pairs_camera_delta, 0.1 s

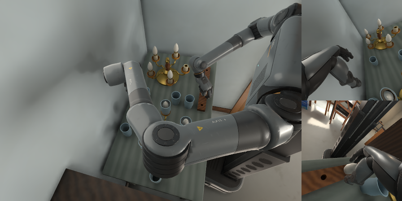R 348 -56 1112, 8 51 86, 52 71 -47, 51, tips 16 13 123, 27 80 125, 6 81 124, -13 40 66. L -113 -84 826, 9 51 86, 19 84 -51, 76, tips 16 0 124, 28 -93 125, 6 -93 125, -13 -40 67. Base. Camera 1018, -8 -51 -86

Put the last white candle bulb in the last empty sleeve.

R: position x=+1 y=+4 z=+7 rotation rx=+0.4 ry=+0.1 rz=-0.1 thumb thumb_x=+0 thumb_y=+0 thumb_z=+1 index index_x=+0 index_y=+0 index_z=+0 middle middle_x=+0 middle_y=+0 middle_z=+0 ring ring_x=+0 ring_y=+0 ring_z=+0 | L: position x=+0 y=+0 z=+0 grip=-1 thumb thumb_x=+0 thumb_y=+0 thumb_z=+0 index index_x=+0 index_y=+0 index_z=+0 middle middle_x=+0 middle_y=+1 middle_z=+0 ring ring_x=+0 ring_y=+0 ring_z=+0
